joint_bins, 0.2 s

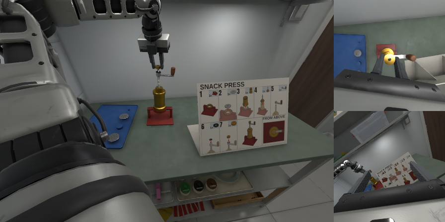R joints 55 45 -7 135 -106 68 40, 407 -124 1218, 68 73 -7, 68 -67 -31, 110. L joints -1 122 6 92 -72 78 44, 418 512 1084, 27 21 -94, 62 -79 0, 28. Torso joints 343. Base. Head 50 36. Camera 96 67 1232, 52 62 -59, 76 -64 0

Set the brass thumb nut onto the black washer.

128 128 128 128 128 128 128 255 128 127 127 129 127 127 129 47 128 128 128 128 128 128
